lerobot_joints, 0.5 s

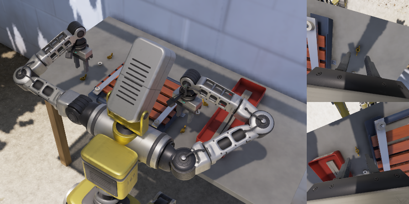R joints 105 36 -76 125 -67 101 -79, 299 -100 917, 0 0 -100, 15 99 0, 43. L joints -3 87 28 110 96 -115 17, 319 448 896, 0 0 -100, 5 100 0, 43. Torso joints 238. Base. Camera -589 -440 1992, 60 33 -73, 52 -85 4
{"right_j1.pos": 105.4, "right_j2.pos": 36.1, "right_j3.pos": -76.4, "right_j4.pos": 124.7, "right_j5.pos": -66.5, "right_j6.pos": 100.8, "right_j7.pos": -78.9, "right_grip.pos": 39, "left_j1.pos": -3.0, "left_j2.pos": 86.8, "left_j3.pos": 28.1, "left_j4.pos": 109.9, "left_j5.pos": 95.8, "left_j6.pos": -114.7, "left_j7.pos": 17.5, "left_grip.pos": 39, "t1.pos": 237.7, "forward.pos": 0.0, "left.pos": 0.0, "turn_left.pos": 0.0}

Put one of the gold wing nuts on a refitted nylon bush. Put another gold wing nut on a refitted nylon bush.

{"right_j1.pos": 97.8, "right_j2.pos": 38.0, "right_j3.pos": -80.5, "right_j4.pos": 129.1, "right_j5.pos": -76.1, "right_j6.pos": 97.0, "right_j7.pos": -84.7, "right_grip.pos": 39, "left_j1.pos": -7.8, "left_j2.pos": 81.4, "left_j3.pos": 29.8, "left_j4.pos": 112.4, "left_j5.pos": 90.2, "left_j6.pos": -113.4, "left_j7.pos": 16.8, "left_grip.pos": 39, "t1.pos": 239.9, "forward.pos": 0.0, "left.pos": 0.0, "turn_left.pos": 0.0}
